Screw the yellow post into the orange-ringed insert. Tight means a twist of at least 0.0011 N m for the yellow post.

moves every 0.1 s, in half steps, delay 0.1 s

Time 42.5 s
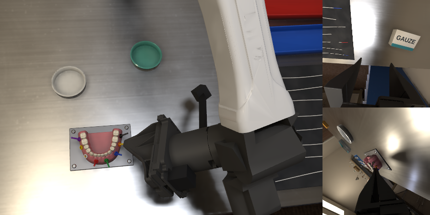C568 R497637283418557495554574461001 L644619291499600499600501502075

hold
R500496498496502502511
R504492504518490498500
R509490509545474494500
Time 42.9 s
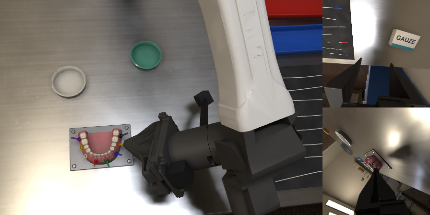C568 R497637283418556495553573456012 L644619291499600499600501502075

R509488509581452490500
R509492509612430485500
R508498501631412481500
R506502497639398477500
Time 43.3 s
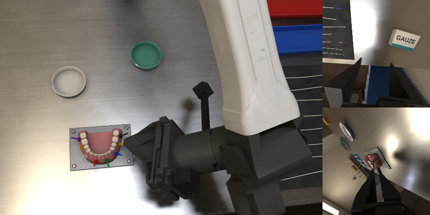C568 R499635283421561496561579489012 L644619291499600499600501502075

R505504492639388471500
R505504492638382467500
R503504492636384465500
R501500494632386469500
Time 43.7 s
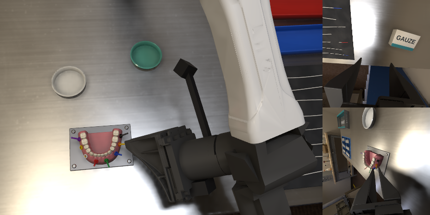C568 R499636283428570502555556562012 L644619291499600499600501502075

R499502494621396478500
R496508496602408486500
R494512497573434491500
R492512501545460492500
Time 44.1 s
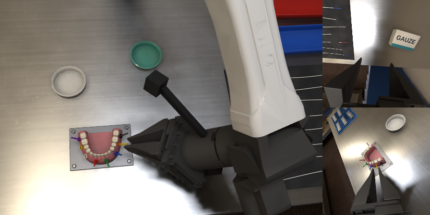C568 R499636283433573509520507598012 L644619291499600499600501502075

R492508499
hold
R500504496503496494500
hold
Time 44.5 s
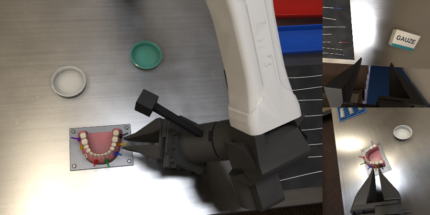C568 R497637283433573511509493599012 L644619291499600499600501502075

R502502498494504497488
R504504500474526499500
R504504502445552505500
R502500500411578509500
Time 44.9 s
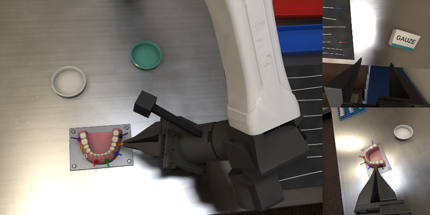C568 R497638283433574511512495599002 L644619291499600499600501502075

R498496500384596517500
R496494502371606528500
R496494502366612533500
R498496500360614533500
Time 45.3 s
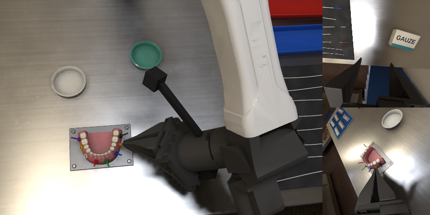C568 R497637283432573504547540579001 L644619291499600499600501502075

R498496496358612530500
R496496496357606528500
R495496493361598523500
R498496496380580518500
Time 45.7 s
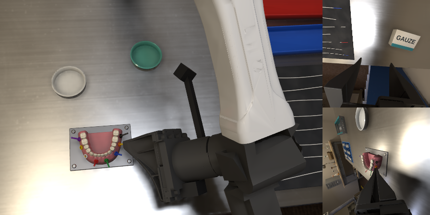C568 R497637283423564498563577512001 L644619291499600499600501502075

R500496498404560513500
R500496498435538510500
R498496498
R498496498478512504500
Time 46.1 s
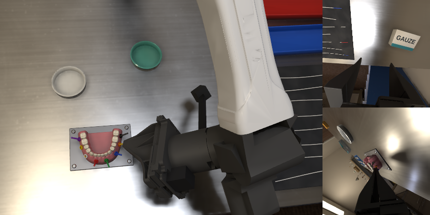C568 R497637283418557495554574461001 L644619291499600499600501502075

hold
R498496498496502502511
R504494504518490498500
R511490509547474495500
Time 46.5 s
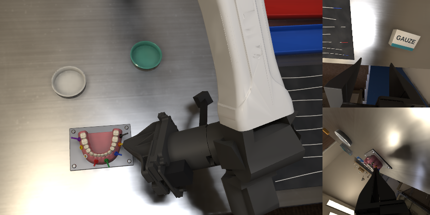C568 R497637283418556494553572456012 L644619291499600499600501502075

R513488509582450488500
R511492507614430485500
R508496503631412481500
R505504494639400477500
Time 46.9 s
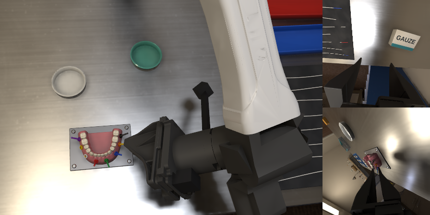C568 R499636282421561496561578489012 L644619291499600499600501502075

R503504494639388471500
R503504492638382467500
R503502494636382465500
R503498494632386469500
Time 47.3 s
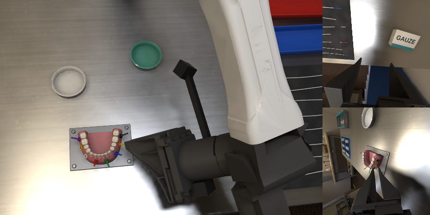C568 R499636283428570502556555562012 L644619291499600499600501502075

R501502494621396478500
R498508498604408486500
R492510501573434491500
R490512503545460492500
